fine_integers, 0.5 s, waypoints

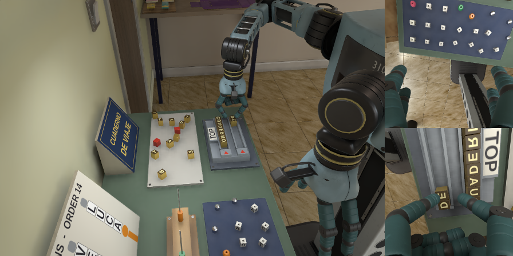R 324 -280 944, 0 1 -100, 97 -25 0, 23, tips 19 -19 131, 19 20 131, -19 -19 81, -19 12 105. L 360 241 1091, 0 0 -100, 0 -100 0, 112, tips 19 66 131, 19 -66 131, -19 -66 131, -19 66 131. Base. Camera 607 480 1504, -15 -77 -62, -98 21 -3
32387,-28049,94365,-24828,-19185,-71,2303,1856,-1948,13078,1857,1976,13104,-1857,-1920,8112,-1857,1169,10528,35970,24062,109133,31410,24,-19,11170,1857,6611,13104,1857,-6606,13105,-1857,-6606,13105,-1857,6614,13101,0,0,0

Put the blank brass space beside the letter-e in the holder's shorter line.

43096,-26263,94494,-31212,-3040,-1303,2286,1856,-1940,13081,1857,2023,13069,-1857,-2162,8470,-1857,1970,9530,36045,24058,109108,31412,22,-31,11170,1857,6611,13104,1857,-6606,13105,-1857,-6606,13105,-1857,6614,13101,-2,-2,2
